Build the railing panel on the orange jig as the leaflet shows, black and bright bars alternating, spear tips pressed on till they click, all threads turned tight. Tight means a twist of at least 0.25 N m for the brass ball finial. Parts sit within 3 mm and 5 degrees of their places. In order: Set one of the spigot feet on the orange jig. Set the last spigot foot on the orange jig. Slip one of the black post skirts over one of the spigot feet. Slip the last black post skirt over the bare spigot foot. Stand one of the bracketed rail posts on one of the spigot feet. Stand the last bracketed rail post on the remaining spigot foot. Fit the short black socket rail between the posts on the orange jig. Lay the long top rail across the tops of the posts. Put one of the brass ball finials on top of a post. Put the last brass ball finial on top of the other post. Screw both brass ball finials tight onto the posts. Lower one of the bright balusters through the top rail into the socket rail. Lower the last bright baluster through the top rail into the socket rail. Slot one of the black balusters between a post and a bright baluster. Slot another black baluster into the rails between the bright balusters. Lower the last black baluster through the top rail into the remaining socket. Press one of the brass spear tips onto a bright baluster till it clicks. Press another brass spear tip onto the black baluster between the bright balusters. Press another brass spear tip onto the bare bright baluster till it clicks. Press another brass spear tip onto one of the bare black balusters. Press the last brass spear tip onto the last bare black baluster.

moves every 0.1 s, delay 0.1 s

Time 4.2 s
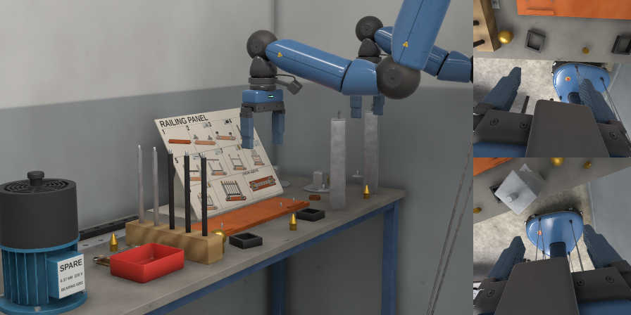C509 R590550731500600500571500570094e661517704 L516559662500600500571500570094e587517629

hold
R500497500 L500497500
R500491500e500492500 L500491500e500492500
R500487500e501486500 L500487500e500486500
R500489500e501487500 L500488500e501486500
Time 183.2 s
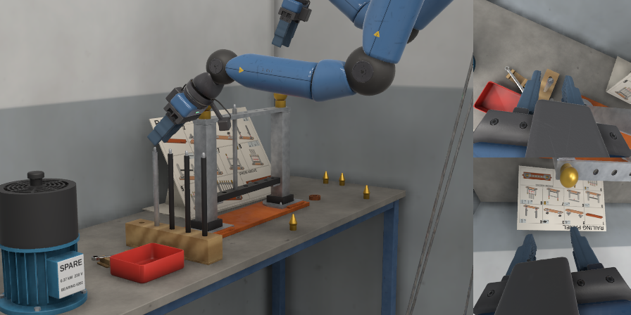C509 R532501757465592515460500408056e605489705 L454554644434571526537500593036e563511593

L494512502
L497509501
L499504501
hold
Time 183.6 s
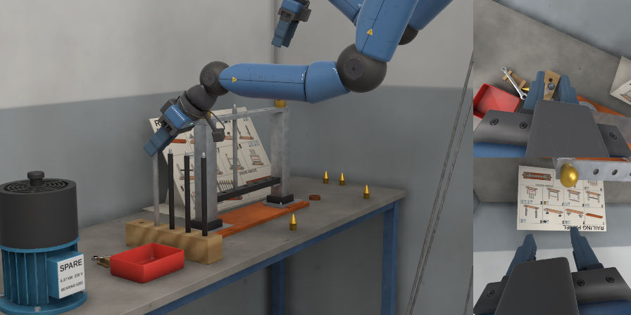C509 R532501757465593515460500408056e605489705 L451560645435571526537500593012e561510594

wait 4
L500498500
hold
hold
hold
L500484500
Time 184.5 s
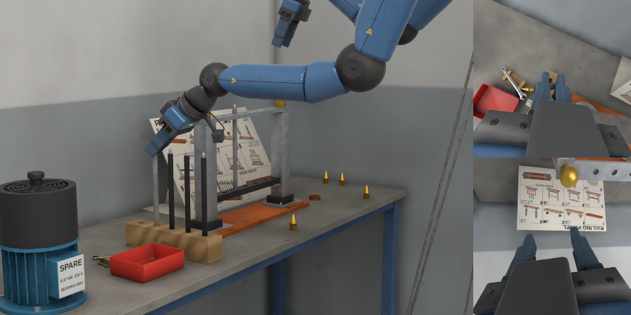C509 R532501757465592515460500408056e605489705 L451560645435571526537500593011e561510594

L500470500
L500463500
L501461500
L503460505500501502500
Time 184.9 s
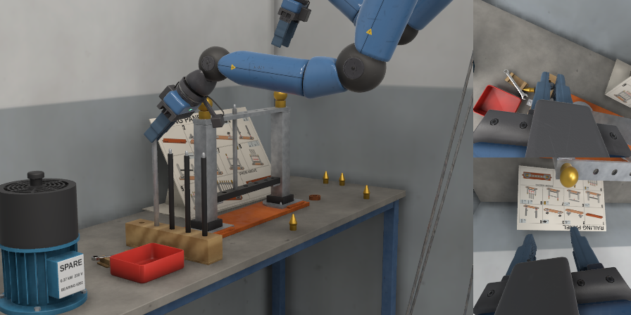C509 R532501757465593515460500408056e605489705 L451547645435571526537500593011e561510594

L506462513501504503500
L512463526502508505500
L518464538503511507500
L521466543504513507500
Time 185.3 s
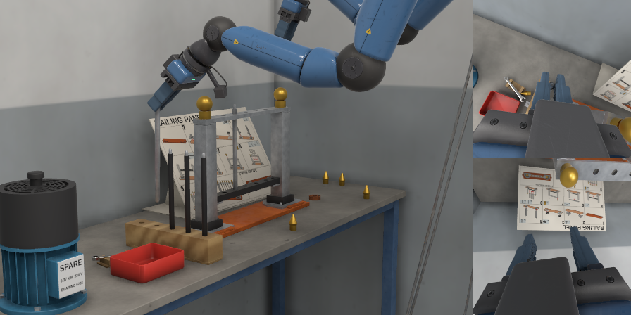C509 R532501757465593515460500408056e605489705 L455530654434567533545500589011e562510596

L522467543504513506500
L524467542504513505500
L525467542503512504500
L526467541503512503500
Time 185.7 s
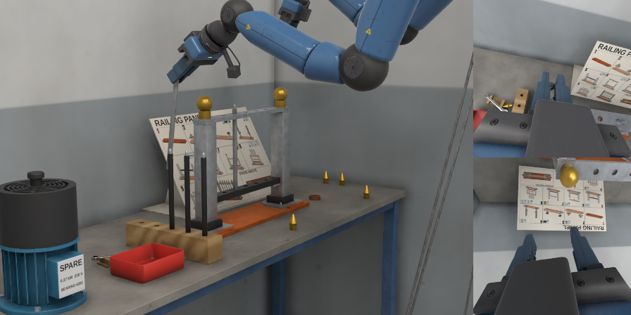C509 R532501757465593515460500408056e605489705 L466516673437559550562500579011e563510600

L526467540502512502500
L528467539502511501500
L529467539501511500500
L530468537500511499500
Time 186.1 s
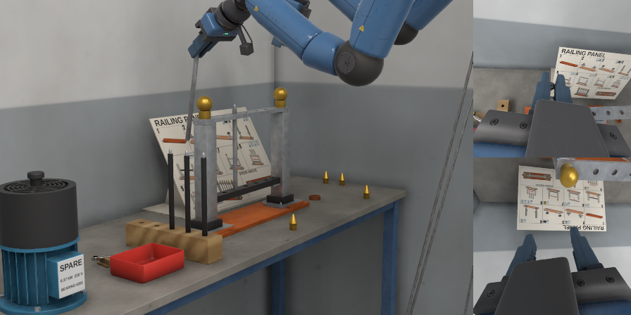C509 R532501757465593515460500408056e605489705 L478501690445557562574499567011e561507608

L531469536499510498500
L533471536498510498500
L536474536497510497500
L539480535495510496500
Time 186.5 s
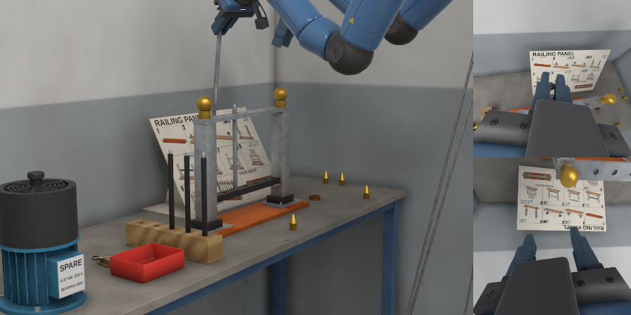C509 R532501757465593515460500408056e605489705 L493488707457560567584499554011e558500619

L540485534493511497500
L536493528493509497500
L530500520493507497500
L517502510496504499500
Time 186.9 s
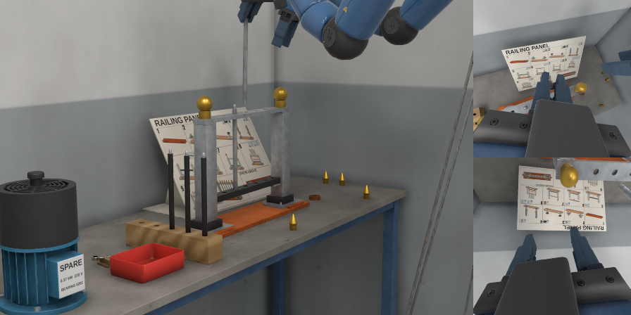C509 R532501757465593515460500408056e605489705 L508484719469568566590499543011e559495628

L505500502
hold
hold
hold
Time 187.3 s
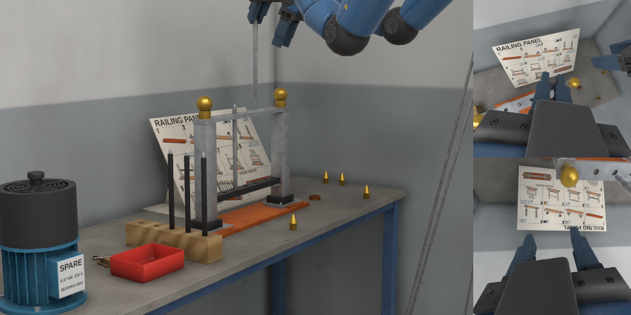C509 R532501757465593515460500408056e605489705 L512484722472571565592500540011e560494631

hold
L502504500
L502509500
L502510500
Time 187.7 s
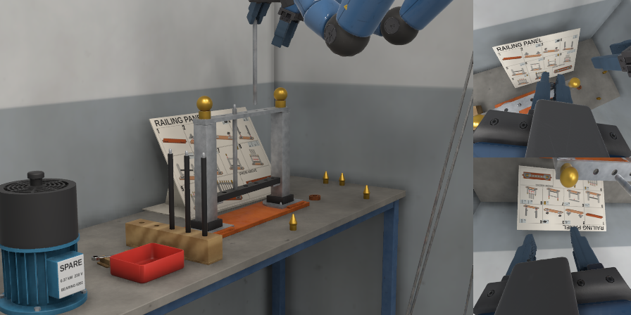C509 R532501757465593515460500408056e605489705 L512486722472571565592500540011e560495630

L501510499
L500509499
L500508499
hold
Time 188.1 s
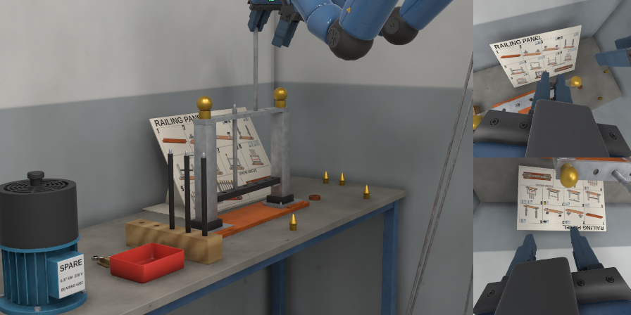C509 R532501757465592515460500408056e605489705 L513490722472571565592500540011e561496628

hold
hold
L501514500
L500531500
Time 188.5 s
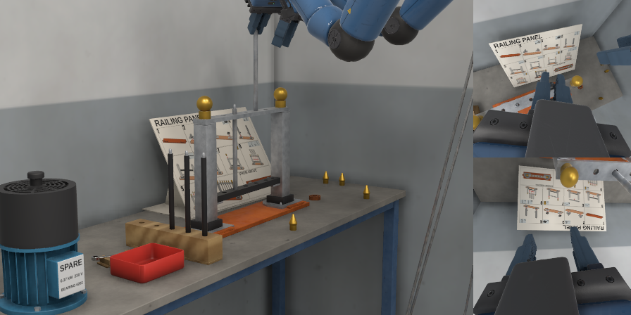C509 R532501757465592515460500408056e605489705 L512492722472571565592500540011e562497627

L500542499500501500500
L500546499
L501549499
L501549499
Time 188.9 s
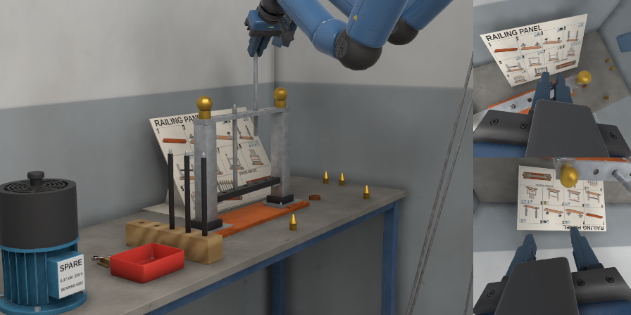C509 R532501757465593515460500408056e605489705 L512511722473571565592500539011e566503620

L501546499
L501542499
L501533499
L501523499
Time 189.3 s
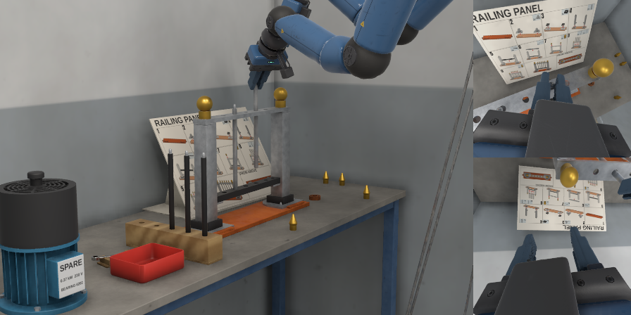C509 R532501757465592515460500408056e605489705 L512532722473571565592500539011e569506616

L501516499
L501512499
L500509500
L500508499
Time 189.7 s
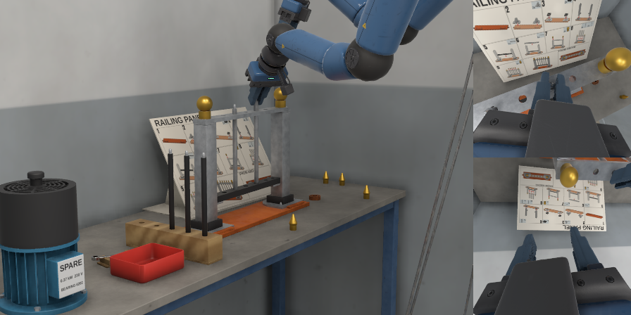C509 R532501757465593515460500408056e605489705 L512539722473571565592500539011e569506615

L501505499
hold
hold
L500500500500500500517
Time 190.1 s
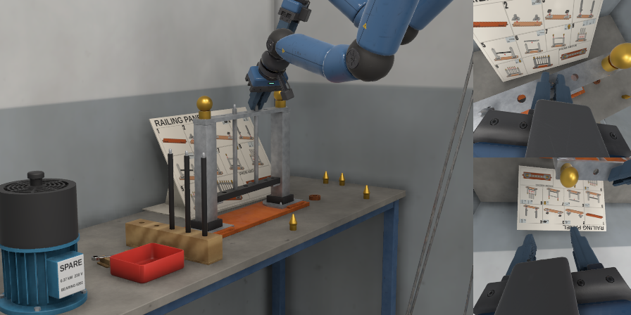C509 R532501757465593515460500408056e605489705 L513541721473571565592500539011e569506615

hold
hold
hold
hold
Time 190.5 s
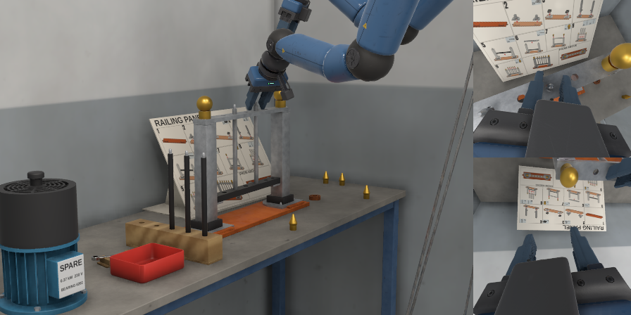C509 R532501757465592515460500408056e605489705 L512541722473571565592500539028e569506615

hold
hold
hold
L501500499
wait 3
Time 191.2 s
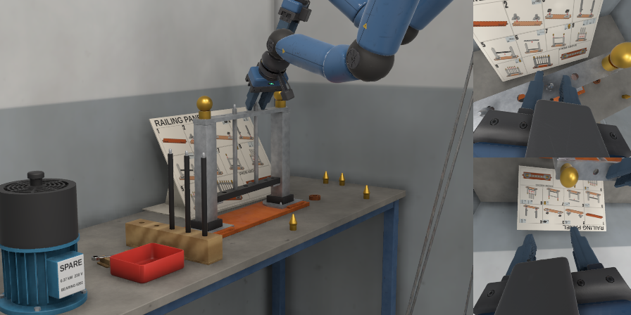C509 R532501757465592515460500408056e605489705 L513541721473571565592500539028e569506615

L500485500500500500508
L500471498
L498470490500498500500
L495478480500495500500
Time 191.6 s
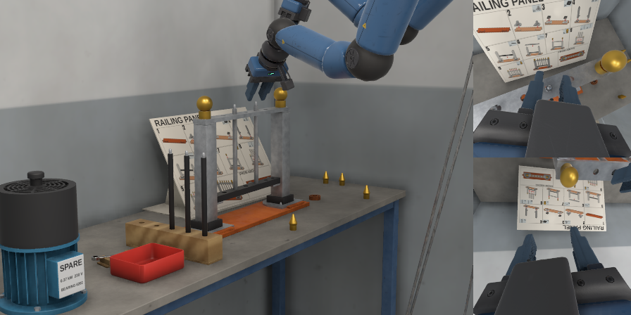C509 R532501757465592515460500408056e605489705 L512532720472571564592500540028e569506614

L492490465500492500500
L488502452500489500500
L486508446500487500500
L485509445500487500500
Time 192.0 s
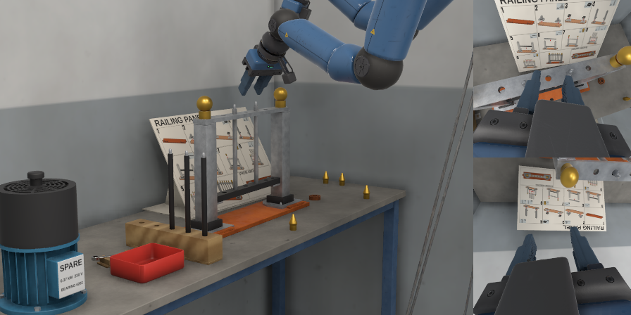C509 R532501757465592515460500408056e605489705 L507531700462571559584500554036e573512603

L483510447500487500500
L480512448500486501500
L478515449500485501500
L475516451499484500500
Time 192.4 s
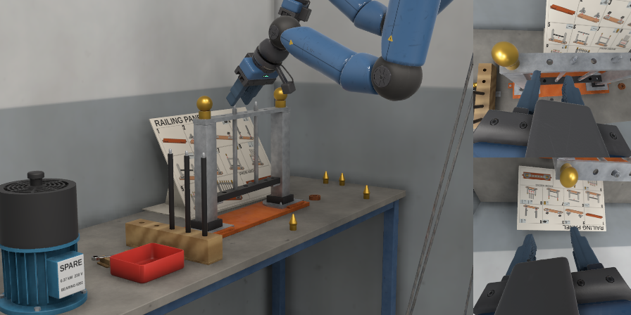C509 R532501757465592515460500408056e605489705 L498536677450571550571500571036e580515590

L472515453500485500500
L469516454500486500500
L467515456500487500500
L466514457500488500500
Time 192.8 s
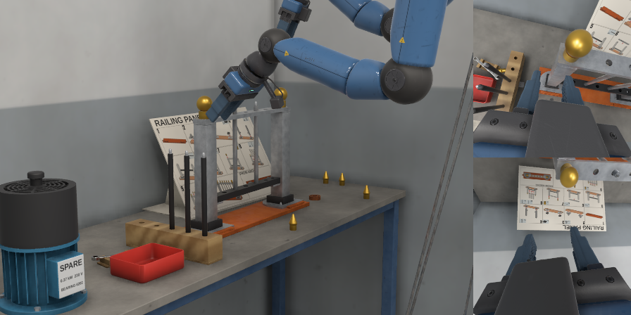C509 R532501757465592515460500408056e605489705 L484543657441571538554499584036e581516586

L465513457499489500500
L465512459499490501500
L470510466500491501500
L477507475500493500500
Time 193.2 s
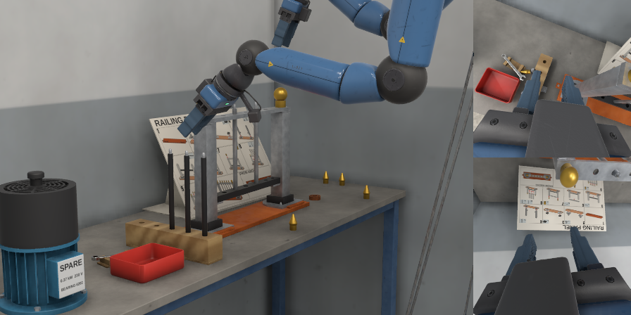C509 R532501757465592515460500408056e605489705 L470548641436571530542500591036e578515586

L488503487
L497501496
L500499500
hold
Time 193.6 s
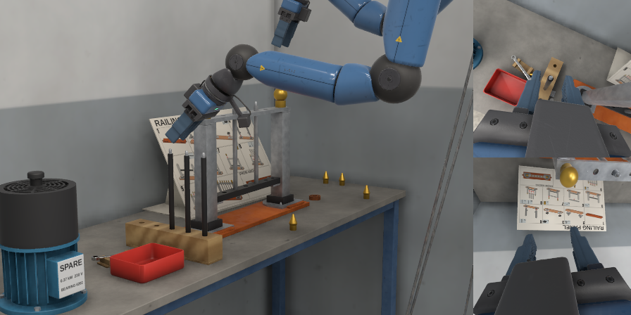C509 R532501757465592515460500408056e605489705 L466550636435571527538500593036e576515586

hold
hold
L496508502
L492517503
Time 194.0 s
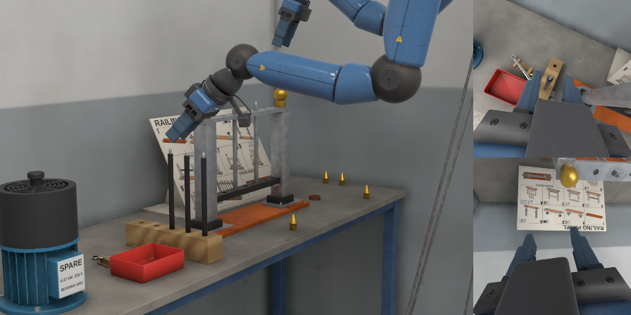C509 R532501757465592515460500408056e605489705 L465551636435571527538500593036e575515586

L491518503
L492516503500499500464
L494512503
L496508502
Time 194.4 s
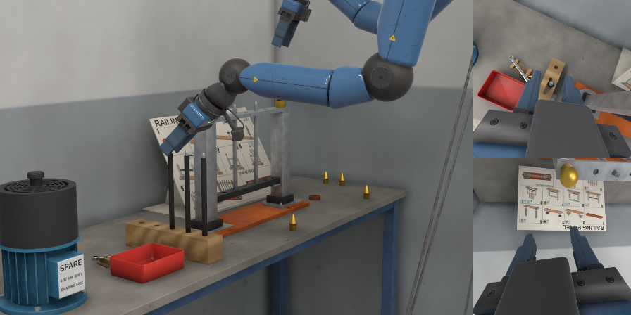C509 R532501757465592515460500408056e605489705 L461558638435571526537500593036e572514588

L499504500
hold
L500500500
L500500500
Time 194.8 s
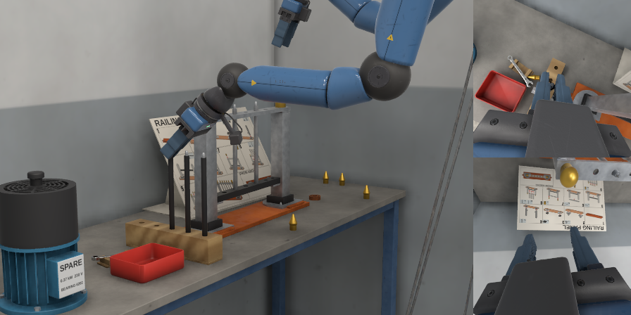C509 R532501757465592515460500408056e605489705 L461560638435571526537500593011e571514588

hold
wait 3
L500486500
L500472500
L500463500
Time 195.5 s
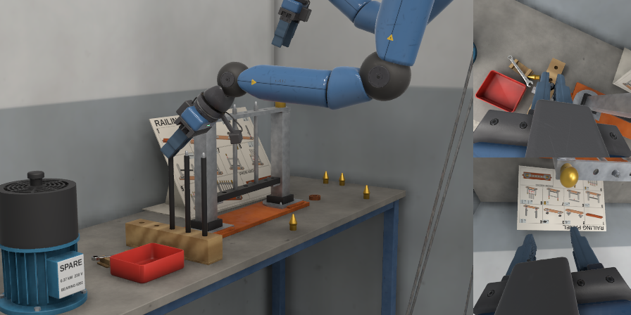C509 R532501757465593515460500408056e605489705 L461556638435571526537500593011e571514588

L501461501500501501500
L501460505501502502500
L502462512502504503500
L504462525503509506500
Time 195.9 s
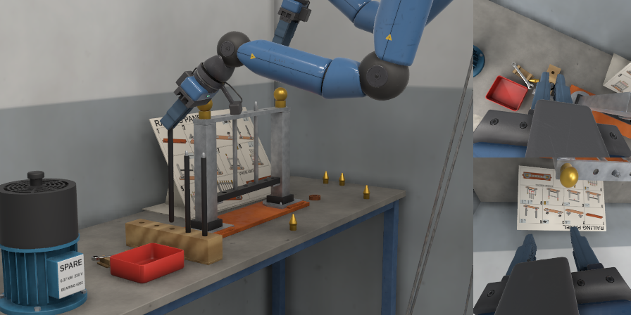C509 R532501757465592515460500408056e605489705 L461539640434570528539500592011e570514589

L507461536505514509500
L510461541505515508500
L511460542505514507500
L512460540504512506500
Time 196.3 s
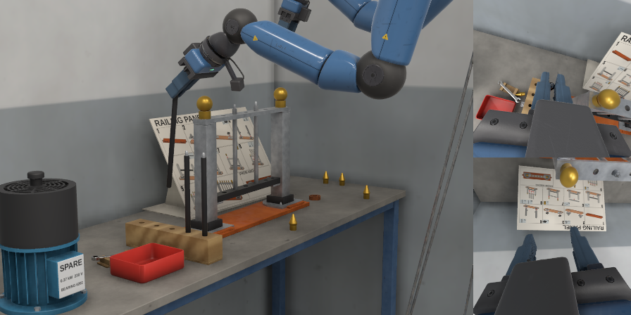C509 R532501757465593515460500408056e605489705 L465522656435561546557499582011e568513592

L513460539503511505500
L514460538502510504500
L514459536502509503500
L516461535501508501500
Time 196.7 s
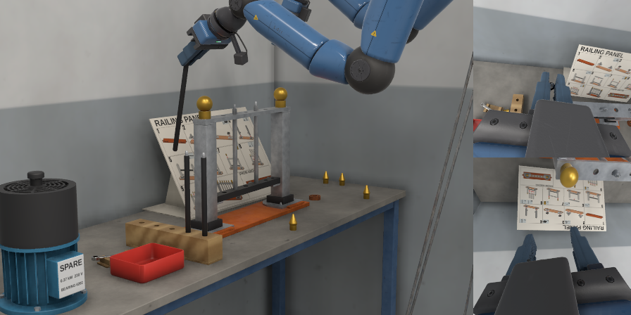C509 R532501757465592515460500408056e605489705 L470507671439555557568500573011e565511597

L518461535499508500500
L523464534496507498500
L529469530494506495500
L532480521491504491500
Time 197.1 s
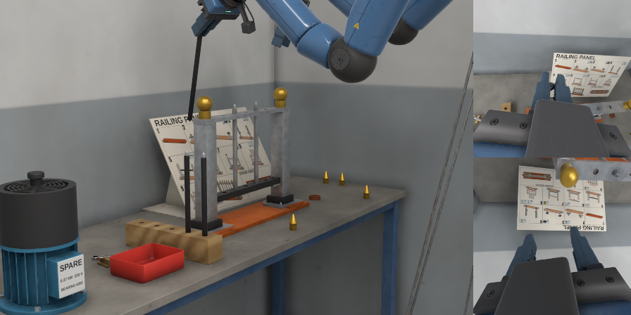C509 R532501757465593515460500408056e605489705 L480489688448558562577501564011e557504611

L530490511489502489500
L518496504492501493500
hold
hold
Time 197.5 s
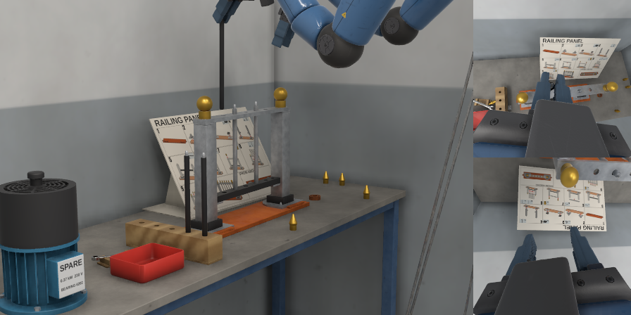C509 R532501757465592515460500408056e605489705 L491484693457572555579500562011e554499618

hold
L500499499
hold
L501501500
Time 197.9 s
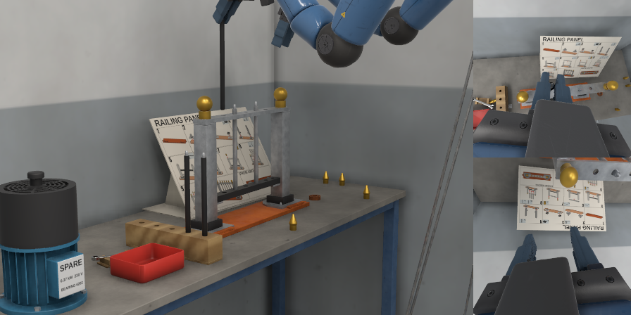C509 R532501757465593515460500408056e605489705 L490485692457571555579500561011e554499618

L501506501
L501510501
L501510500
L501509499
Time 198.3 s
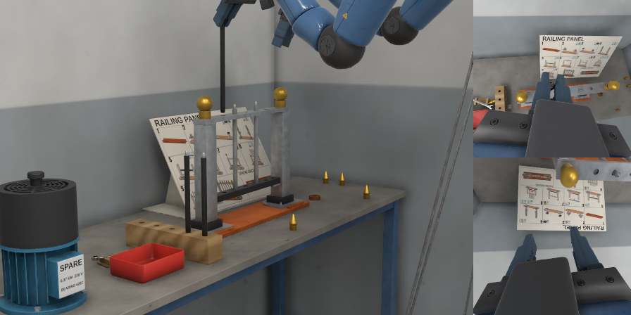C509 R532501757465592515460500408056e605489705 L491488693457571555579500562011e556501617

L501508499
L500506499
hold
hold
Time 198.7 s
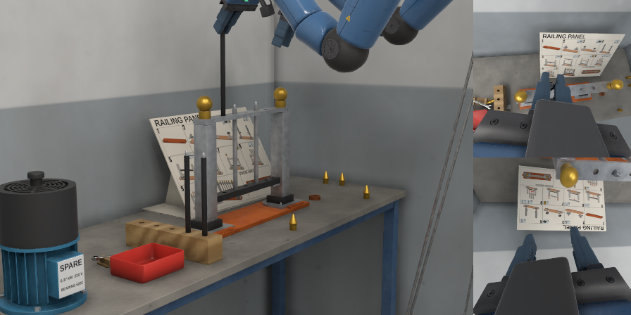C509 R532501757465592515460500408056e605489705 L490491692457571555579500562011e557502615

L501499500
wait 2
L501514499
L500530499
L500541499
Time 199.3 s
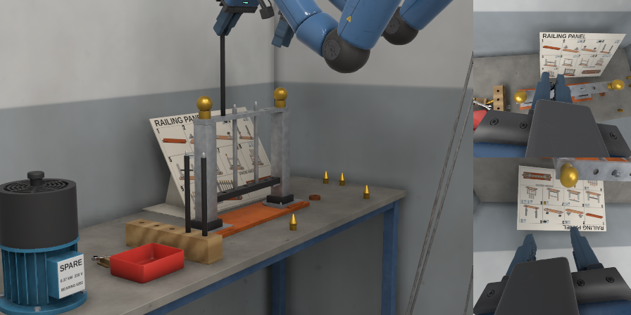C509 R532501757465592515460500408056e605489705 L491496693457571555579500562011e559504613

L501547499
L501550499
L501549499
L501546499
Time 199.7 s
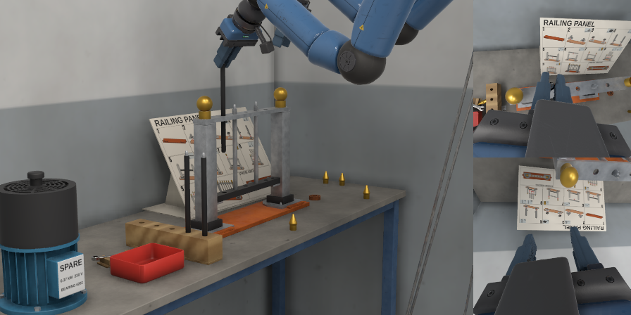C509 R532501757465593515460500408056e605489705 L491517692457571555579500561011e566509605

L501542499500500499500
L500532499
L500523499
L501516499
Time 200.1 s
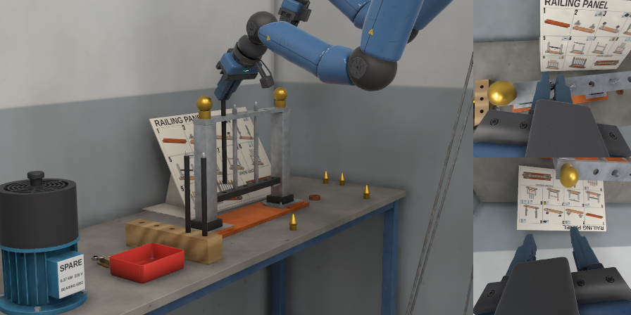C509 R532501757465592515460500408056e605489705 L490534692457571556579499561011e569511602

L501512499
L501509500
L500509500501500500500
hold
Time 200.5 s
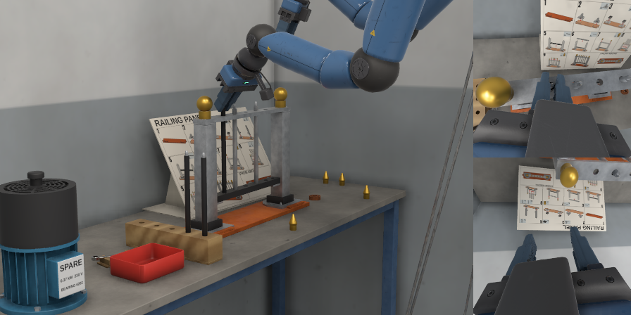C509 R532501757465592515460500408056e605489705 L491540692457571556579499561011e569511601

L500500499
hold
hold
L500500500499500500517
hold
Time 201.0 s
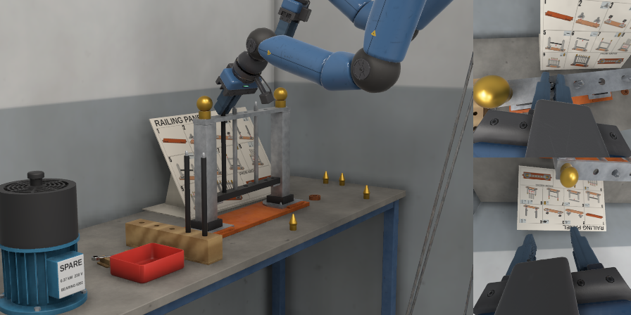C509 R532501757465592515460500408056e605489705 L490541692457571556579499561011e569511601

hold
hold
hold
hold
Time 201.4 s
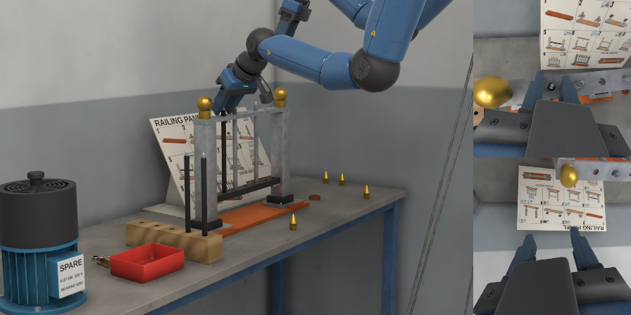C509 R532501757465592515460500408056e605489705 L490541692457571556579499561028e569511602

hold
hold
R511504494501499503500 L501486500500500501508
R522508488503497507500 L501471498500500500500
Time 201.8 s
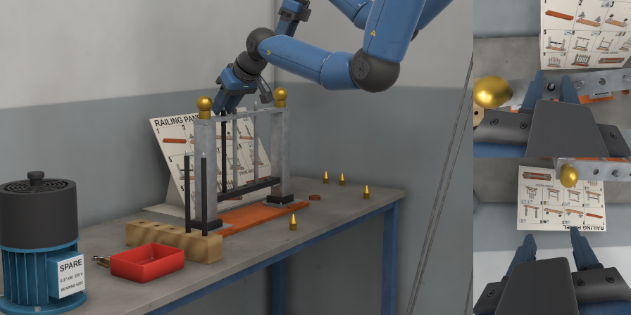C509 R532501757464592515460500408056e607491704 L490540692457571556579499561028e569511602

R530511483504496510500 L505465493499500499500
R534512481504496512500 L510467484497498498500
R530511483503496510500 L509478469496495496500
R522508487502497507500 L504491456495492495500
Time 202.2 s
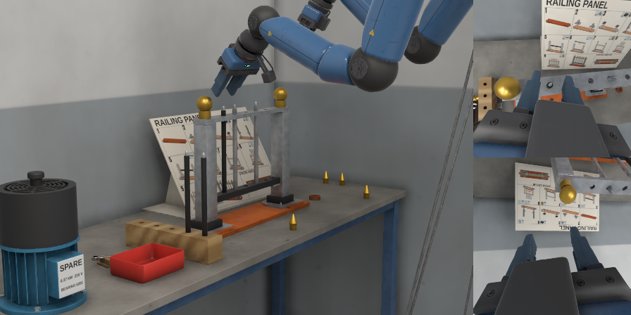C509 R545507749450585518466500406056e624505694 L493526687457573553578499563036e569511601

R511505493501498504500 L494503449496489496500
L484511448497487497500
R498501500500500500500 L479516449498486498500
R499500500 L478519450498486498500
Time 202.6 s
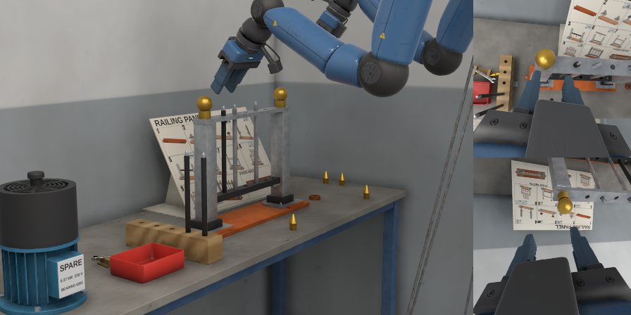C509 R550508747445581518468500405056e628508691 L489528665454578541565499576036e573514593

L480522451497487498500
L482525453497487497500
L483528455497487495500
L484530457497488495500
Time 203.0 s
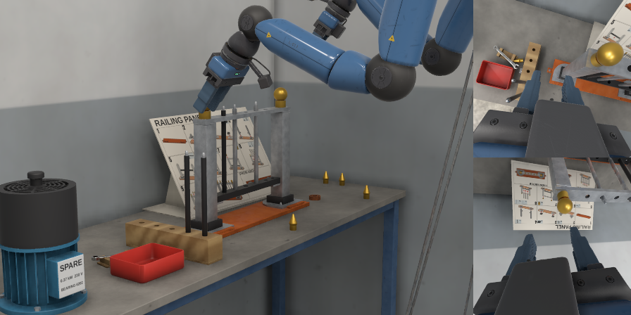C509 R550508747445581519468500405056e628508691 L480538644450582529549499587036e574514588

L487527464497491495500
L491522474497493495500
L495512486
hold
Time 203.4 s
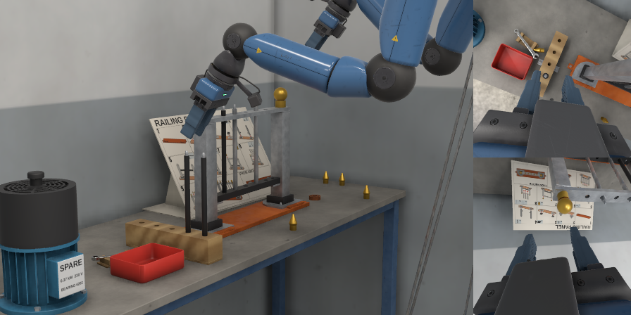C509 R549508747445581519468500405056e628508691 L474549630453586519538500593036e573514587

hold
hold
hold
hold
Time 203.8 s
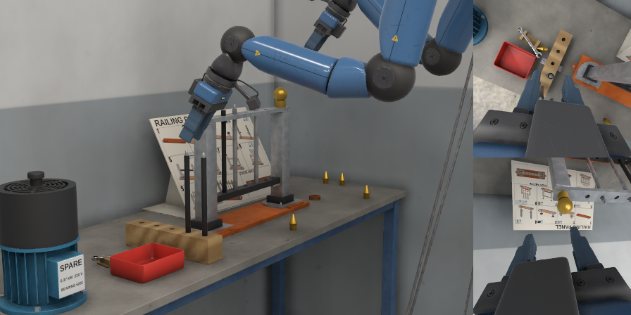C509 R550508747445581519468500405056e628508691 L474550629453586519537500593036e573514587

R499500500
hold
R500500500
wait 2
L497509501
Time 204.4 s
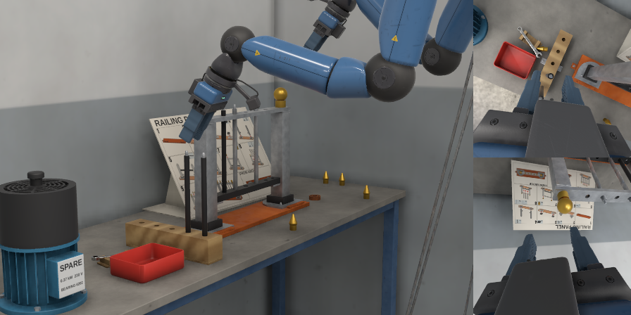C509 R549508747445581519468500405056e628508691 L474550629453586519537500593036e573514587

L494518502
L494519502
L495517502500500500464
L496513501
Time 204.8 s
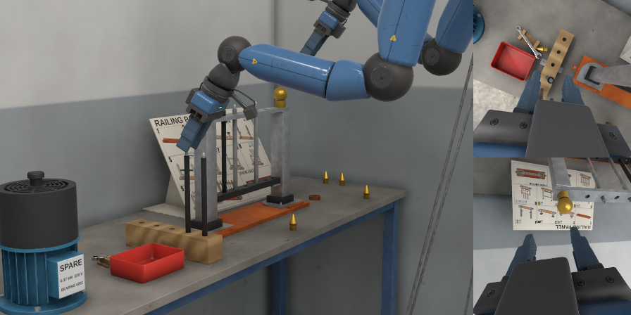C509 R549508747445581519468500405056e628508691 L472557630453587519537500593036e572514587

L498509501
L499505500
L500501500
hold
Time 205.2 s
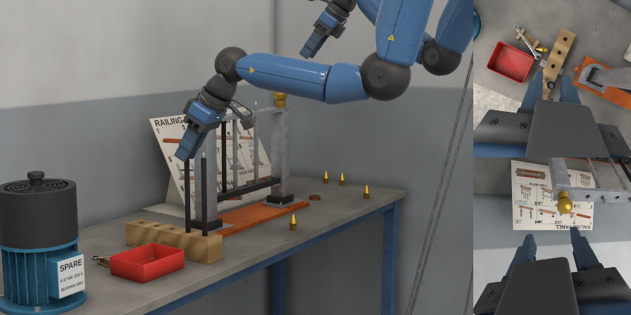C509 R549508747445581519468500405056e628508691 L471560631453586519537500593015e571514587

hold
hold
hold
L500485500
L500471500
